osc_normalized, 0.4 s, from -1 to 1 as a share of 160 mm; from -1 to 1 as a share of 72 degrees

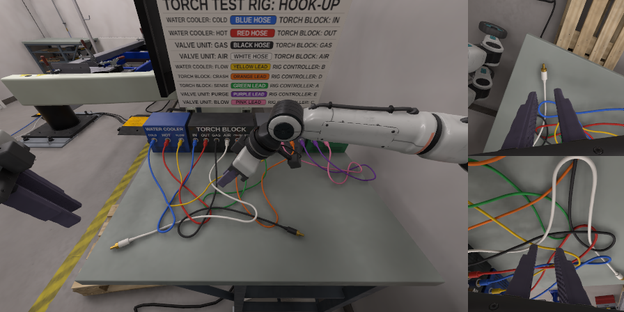R 494 30 109, 21 47 -85, -91 41 0, 27. L 336 329 179, 10 -16 -98, 84 54 0, 27. Base. Head 1 41. Camera 155 1 487, 76 1 -65, 1 -100 0

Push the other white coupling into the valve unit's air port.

[-0.359, 0.642, -0.069, 0.022, -0.007, 0.210, 0.57, 0.000, 0.000, 0.000, 0.000, 0.000, 0.000, 0.58, 0.000, 0.000, 0.000, 0.000, 0.000]
